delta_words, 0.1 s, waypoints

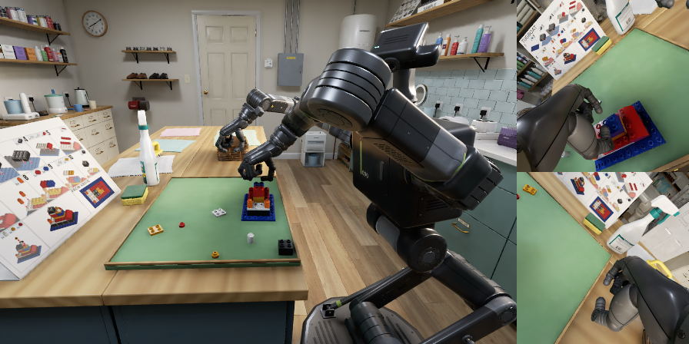R -104 278 935, -4 100 -1, -98 -4 -22, 12, tips 18 28 106, 17 66 107, 6 43 74, -10 40 66, -21 39 60. L -4 302 707, -5 100 1, 100 5 2, 13, tips 17 -27 105, 17 -66 107, 7 -44 64, -10 -42 57, -22 -41 52. Base. Camera 392, 0 35 94, 100 -1 0

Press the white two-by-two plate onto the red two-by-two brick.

R down 1 tipaway 0 open 1t500502499i501500499m500500500r500499499l500500500 L left 26 up 7 near 12 ccw 9 open 1t500499501i500499501m500500506r500502506l500502505 B500500501
